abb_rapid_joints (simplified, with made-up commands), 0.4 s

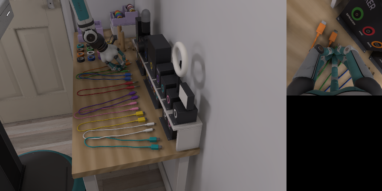R joints -30 69 100 27 -24 99, 595 261 17, 55 11 -83, -7 -98 -17, 10, tips 0 -14 145, 11 -4 143, 8 10 144, -6 11 144, -12 -6 144. Torso joints 820. Base. Camera 469 -896 682, 16 78 -60, 97 -22 -2
MoveAbsJ [-30.5,69.2,99.9,27.1,-24.1,98.9], v10, fine, tool0;
g_MoveTo 10.2;
Set_thumb [0.0,-13.9,144.6];
Set_index [11.2,-3.8,143.2];
Set_middle [7.7,10.2,144.0];
Set_ring [-6.0,11.1,144.1];
Set_little [-11.6,-6.0,143.7];
Set_torso [820.0];
Set_base [0.0,0.0,0.0];

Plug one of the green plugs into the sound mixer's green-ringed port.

MoveAbsJ [-31.0,69.0,101.8,25.5,-28.7,101.4], v20, fine, tool0;
g_MoveTo 0.0;
Set_thumb [0.0,-12.0,144.4];
Set_index [9.9,-3.0,142.5];
Set_middle [5.9,8.2,142.9];
Set_ring [-5.0,7.1,143.2];
Set_little [-9.6,-3.0,142.7];
Set_base [0.0,-0.2,0.0];
